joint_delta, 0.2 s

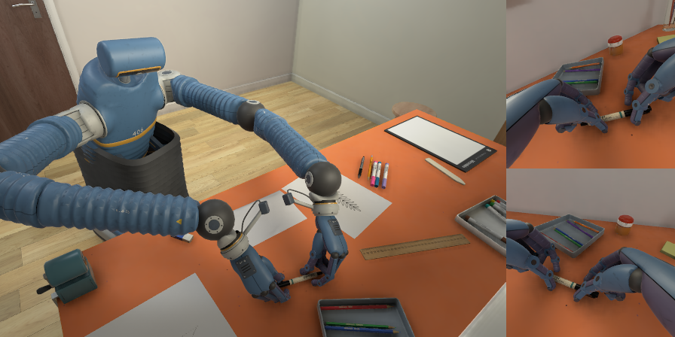R joints -37 135 60 86 76 -46 104, 1023 -297 15, 31 50 -81, 77 -63 -9, 9, tips 17 25 144, 16 63 141, 6 35 81, -9 31 70. L joints 120 -4 -79 35 95 -54 21, 1067 -237 14, -14 -40 -90, -92 40 -3, 9, tips 18 -25 144, 16 -63 142, 6 -35 81, -9 -31 70. Torso joints 38. Camera 1174 -668 662, -43 66 -61, 83 55 2

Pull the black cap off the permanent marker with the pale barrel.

R498502500498505499497498t498499498i499499501m500499500 L500497500496499499498499t497502498i499501500m500500501r500499499 T498
